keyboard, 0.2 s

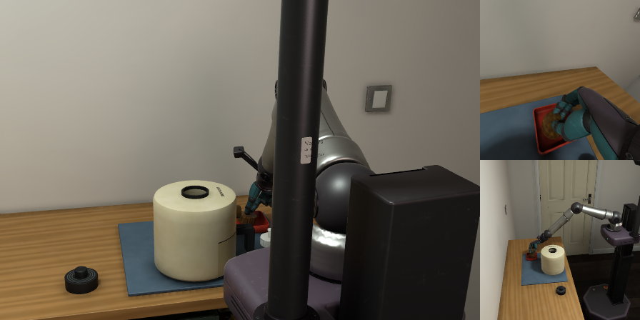R 46 707 1600, -41 89 18, 42 1 91, 8, tips 15 35 124, 24 60 125, 7 55 125, -10 43 56, -22 42 51. Base. Camera 778, 1 33 94, 100 -3 0

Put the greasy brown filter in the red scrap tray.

> f6 w1 e1 x8 thumb -1 -7 2 index 2 4 1 middle 1 2 1
